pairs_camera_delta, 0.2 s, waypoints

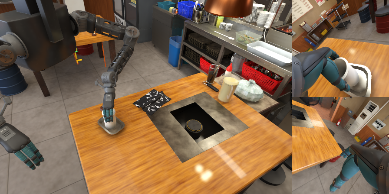R -421 202 637, -2 76 65, 89 31 -34, 96, tips 15 -12 123, 21 106 124, 4 106 125, -13 107 122. L -225 104 1074, -1 76 65, -1 -65 76, 88, tips 15 5 124, 21 -99 125, 4 -98 125, -12 -97 122. Base. Camera 889, 2 -76 -65

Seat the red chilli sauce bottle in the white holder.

L: position x=+0 y=-2 z=-2 grip=+1 thumb thumb_x=+0 thumb_y=+0 thumb_z=+0 index index_x=+0 index_y=-1 index_z=+0 middle middle_x=+0 middle_y=-1 middle_z=+0 ring ring_x=+0 ring_y=-1 ring_z=+0 | base forward=+0 left=+0 turn_left=+0.0
